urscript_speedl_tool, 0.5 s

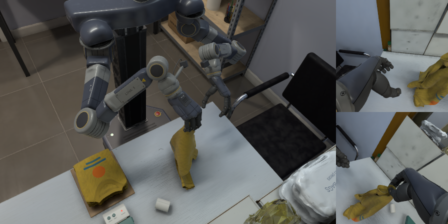R 133 768 522, 13 99 -10, 77 -17 -61, 0, tips 15 46 121, 18 61 126, 4 59 125, -12 53 122, -28 55 109. L 247 860 657, -29 80 -52, -85 3 52, 65, tips 15 -7 124, 21 -86 125, 4 -87 125, -12 -85 121, -28 -86 109. Base. Camera 1070, 6 80 59, 100 -7 0

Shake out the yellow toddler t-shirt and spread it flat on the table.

speedl(in_tool([-0.001, 0.000, 0.000, 0.00, 0.00, 0.00]), a=5) # right
rq_move(255) # right
set_thumb([0.000, 0.000, 0.000]) # right
set_index([0.000, 0.000, 0.000]) # right
set_middle([0.000, 0.000, 0.000]) # right
set_ring([0.000, 0.000, 0.000]) # right
set_little([0.000, 0.000, 0.000]) # right
speedl(in_tool([0.052, 0.046, 0.067, 0.21, 0.33, -0.33]), a=5) # left
rq_move(126) # left
set_thumb([0.000, -0.012, 0.000]) # left
set_index([0.000, 0.013, 0.000]) # left
set_middle([0.000, 0.013, 0.000]) # left
set_ring([0.000, 0.008, 0.000]) # left
set_little([0.000, 0.008, 0.000]) # left
set_base([0.000, 0.000, 0.000])
